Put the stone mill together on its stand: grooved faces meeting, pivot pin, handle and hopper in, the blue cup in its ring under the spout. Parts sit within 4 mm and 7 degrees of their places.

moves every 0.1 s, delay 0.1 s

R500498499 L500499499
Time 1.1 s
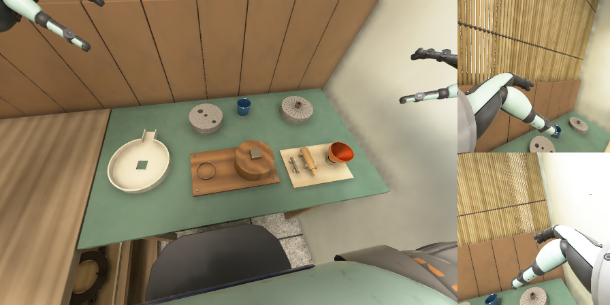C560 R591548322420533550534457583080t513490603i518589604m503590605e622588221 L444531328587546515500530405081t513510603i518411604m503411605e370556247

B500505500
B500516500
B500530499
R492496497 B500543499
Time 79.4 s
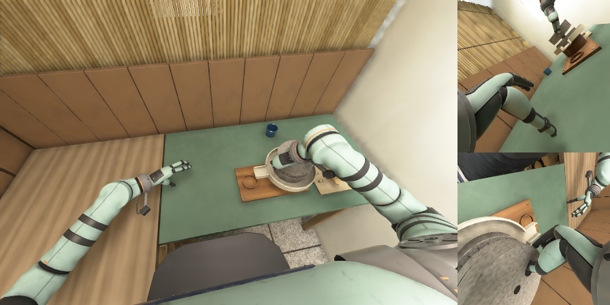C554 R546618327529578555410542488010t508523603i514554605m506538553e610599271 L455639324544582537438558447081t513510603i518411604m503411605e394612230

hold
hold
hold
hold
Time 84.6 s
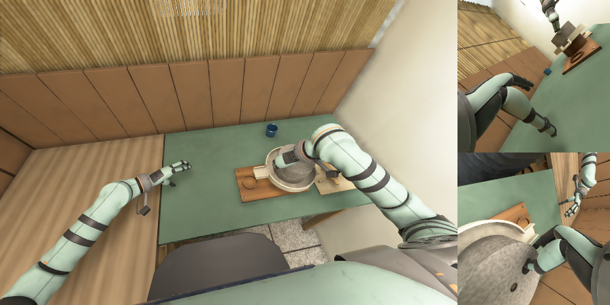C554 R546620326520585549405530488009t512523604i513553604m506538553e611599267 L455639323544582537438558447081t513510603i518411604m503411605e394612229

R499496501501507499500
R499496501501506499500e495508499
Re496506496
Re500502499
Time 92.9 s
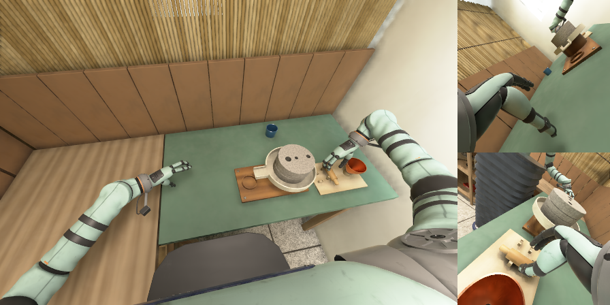C554 R606639334504597476402500482041t513512604i518567605m503567605e614584282 L455639323544582537438558447081t513510603i518411604m503411605e394612229

R500513499
R500512499
R499510499
R499506499
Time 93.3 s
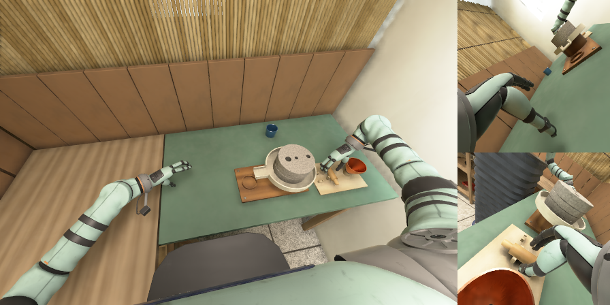C554 R606645334505597475402500483041t513512604i518567605m503567605e612587283 L455639323544582537438558447081t513510603i518411604m503411605e394612229

R499503499
hold
hold
Rt500502500i500497500m500497500
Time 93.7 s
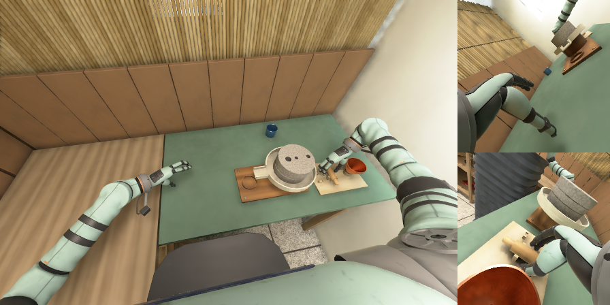C554 R605647334505597475402500483041t513512604i518567605m503567605e611588283 L455639323544582537438558447081t513510603i518411604m503411605e394612229

Rt500504500i500495500m500495500
Rt500504500i500495500m500495500
Rt500504500i500495500m500495500
Rt500504500i500495500m500495500
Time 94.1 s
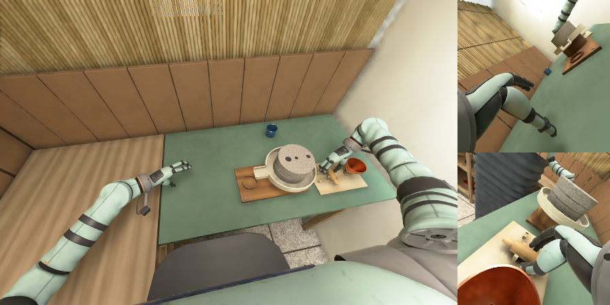C554 R605647334505597476402501483033t513516604i517562605m503562605e611588283 L455639323544582537438558447081t513510603i518411604m503411605e394612229

Rt500504500i500495500m500495500
Rt500504500i500495500m500495500
Rt500504500i500495500m500495500
Rt500504500i500495500m500495500
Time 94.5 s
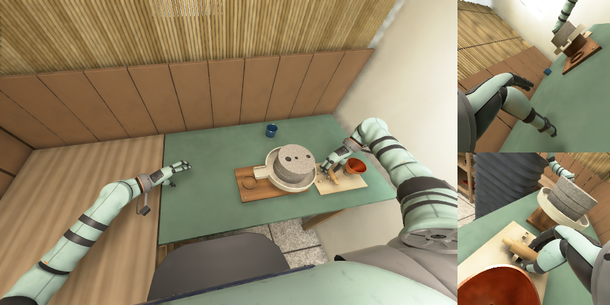C554 R606647334505597476402501483023t513520605i517556605m504556605e611588283 L455639323544582537438558447081t513510603i518411604m503411605e394612229

Rt500501500i500499500m500499500
Rt500508498i500496498m500498499
Rt501515496i500491497m500496498
R500498499t501520494i500488496m500494497
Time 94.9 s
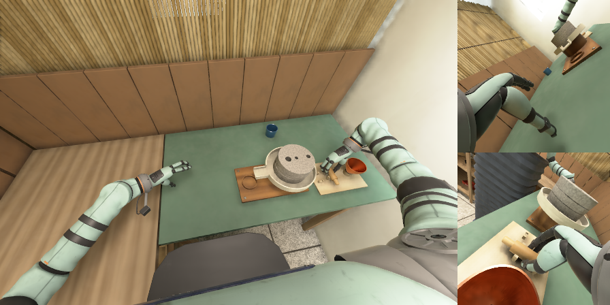C554 R606647334505597476402501483021t513521605i518554605m503555605e611588283 L455639323544582537438558447081t513510603i518411604m503411605e394612229

R500494499t501518494
R499489499t502519494i499488496m500493497
R499484498
R499481498
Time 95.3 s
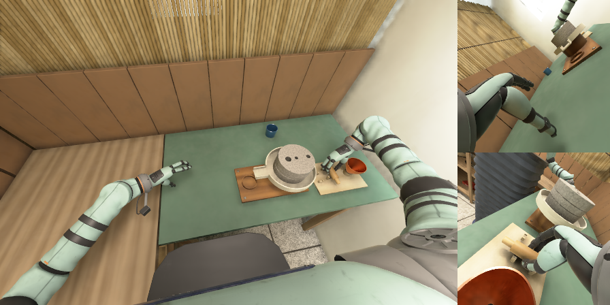C554 R605644334505597476402501483019t513522604i518554605m503554605e612587283 L455639323544582537438558447081t513510603i518411604m503411605e394612229

R500483499
R500488499
R499493499
hold
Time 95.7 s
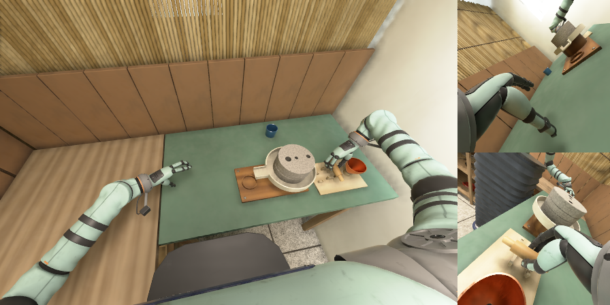C554 R606638334505597476402501483019t513522604i517554605m503554605e614584281 L455639323544582537438558447081t513510603i518411604m503411605e394612229

hold
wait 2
R499492499502500500500
R497485499504500501500
R493480499507500502500e507499488
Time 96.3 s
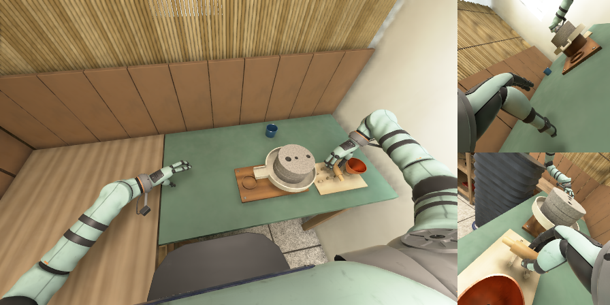C554 R605637334505597477402501483019t513522604i517554605m503554605e615583280 L455639323544582537438558447081t513510603i518411604m503411605e394612229

R489477499511500502500
R487476499515500503500
R485476499517500503500
R485477499517499503500
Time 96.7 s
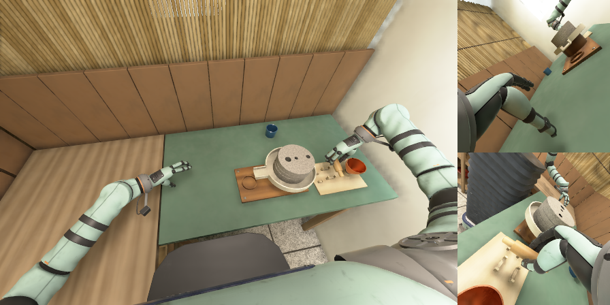C554 R601629334502600493402501483019t513522604i517554605m503554605e620583273 L455640323544582537438558447081t513510603i518411604m503411605e394612229

R485478498517499504500
R485478497517500504500
R485477497518500504500
R485478496518500504500
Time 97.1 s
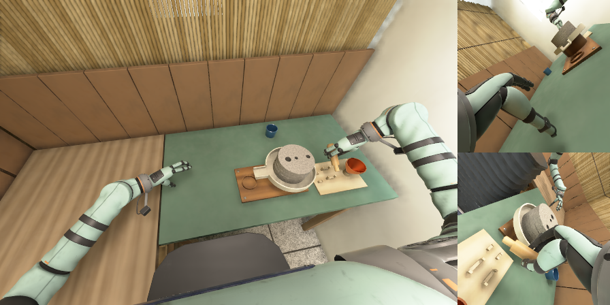C554 R594619335498598520402501482019t513522604i517554605m503554605e622586262 L455640324544582537438558447081t513510603i518411604m503411605e394612229

R485478496517500504500
R485478496517499504500e490520486
R485479496517499504500
R485479495517500504500
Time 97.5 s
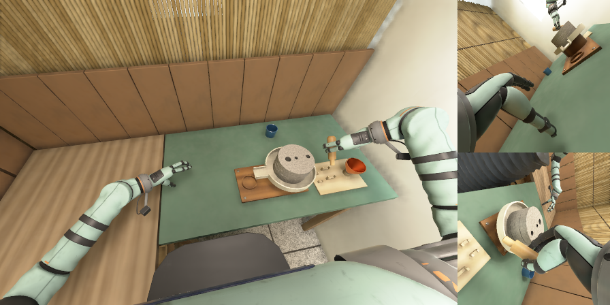C554 R588609335492588546402501482019t513522604i517554605m503554605e619594254 L455639324544582537438558447081t513510603i518411604m503411605e394612229

R486480494518500503500
R486482494518500503500
R485485494517499504500
R485489494517499504500
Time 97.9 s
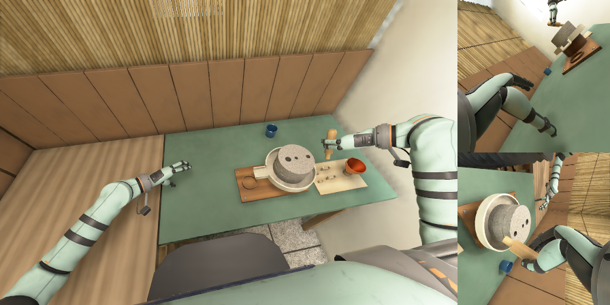C554 R582600333488572568402501483019t513522604i517554605m503554605e613603248 L455640324544582537438558447081t513510603i518411604m503411605e394612229

R486493494518500503500
R486495494518500503500e463529490
R486497494517500503500
R487499495516500503500
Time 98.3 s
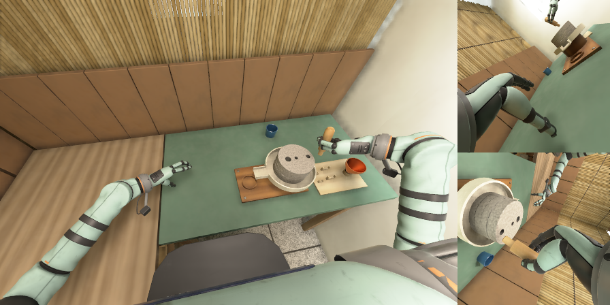C554 R575596332485550585402501482019t513522604i517554605m503554605e599615243 L455639324544582537438558447081t513510603i518411604m503411605e394612229

R489502496514499503500t500518494i500487496m501494498
R493508497509499502500
R496512498505500501500
R499510498
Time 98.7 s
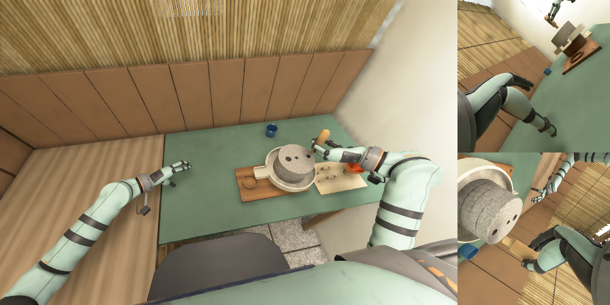C554 R571597331483531593402500482019t513522604i518554605m504554605e585622239 L455639324544582537438558447081t513510603i518411604m503411605e394612229

R500507499
hold
Rt503519495m500493498
hold
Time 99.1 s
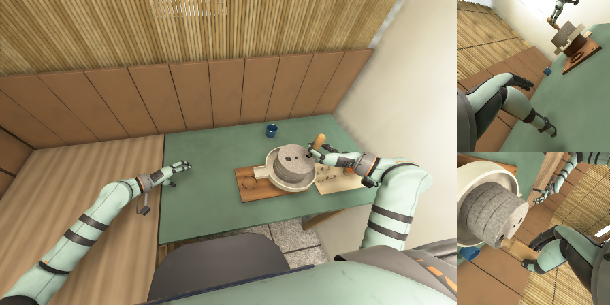C554 R570601330483529594402500482019t512522604i518553605m504554605e581623237 L455639324544582537438558447081t513510603i518411604m503411605e394612229

hold
hold
R500499499500500501500
R500499499500500503500
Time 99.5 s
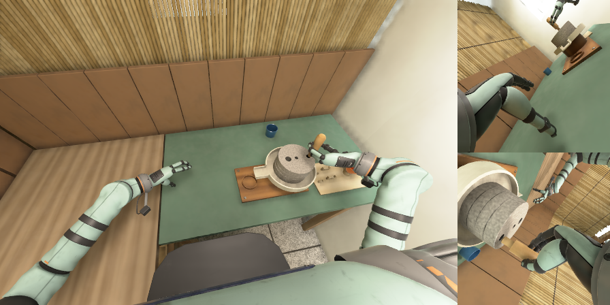C554 R570601330483530594402500482019t513522605i518553605m504554605e581623237 L455639324544582537438558447081t513510603i518411604m503411605e394612229

R500500499500500504500
R500502500500500503500
R500503500e502499496
R500503499500500501500e505497494
